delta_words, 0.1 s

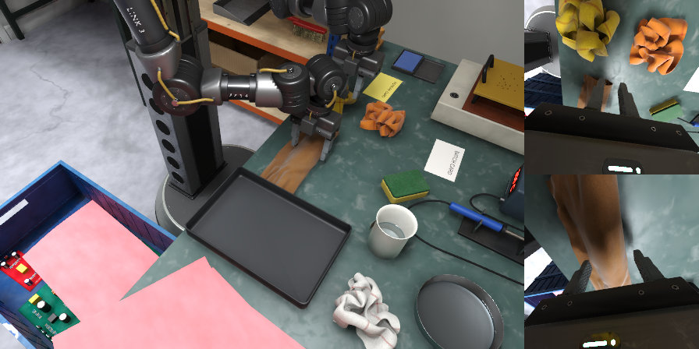R 121 699 628, -6 99 -9, 82 0 -57, 75. L 226 617 750, 0 100 0, 82 0 -57, 25. Base. Camera 741, 0 79 61, 100 0 0

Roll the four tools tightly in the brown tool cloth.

R right 1 down 1 near 1 close 5 L right 0 B500500500
